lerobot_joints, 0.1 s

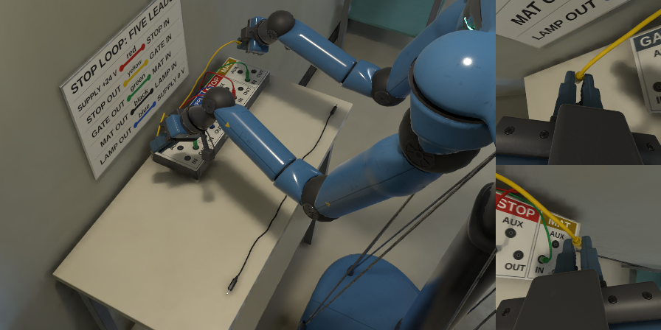R joints 4 17 91 -16 -65 -36, 674 -309 177, 65 -29 -71, 32 -74 59, 11. L joints -17 20 86 -30 -72 -15, 675 142 176, 64 29 -71, -32 -74 -59, 11. Torso joints 795. Base. Camera 99 776 1156, 28 -55 -79, -89 -46 1
{"right_j1.pos": 3.8, "right_j2.pos": 16.6, "right_j3.pos": 91.2, "right_j4.pos": -15.5, "right_j5.pos": -65.4, "right_j6.pos": -35.7, "right_grip.pos": 12, "left_j1.pos": -17.0, "left_j2.pos": 20.1, "left_j3.pos": 86.0, "left_j4.pos": -29.5, "left_j5.pos": -72.1, "left_j6.pos": -15.1, "left_grip.pos": 12, "t1.pos": 795.2, "forward.pos": 0.0, "left.pos": 0.0, "turn_left.pos": 0.0}

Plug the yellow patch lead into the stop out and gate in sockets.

{"right_j1.pos": 5.4, "right_j2.pos": 14.1, "right_j3.pos": 96.6, "right_j4.pos": -5.4, "right_j5.pos": -68.5, "right_j6.pos": -29.3, "right_grip.pos": 0, "left_j1.pos": -17.8, "left_j2.pos": 17.5, "left_j3.pos": 91.6, "left_j4.pos": -21.7, "left_j5.pos": -72.7, "left_j6.pos": -6.3, "left_grip.pos": 0, "t1.pos": 795.1, "forward.pos": 0.2, "left.pos": -0.1, "turn_left.pos": 0.0}
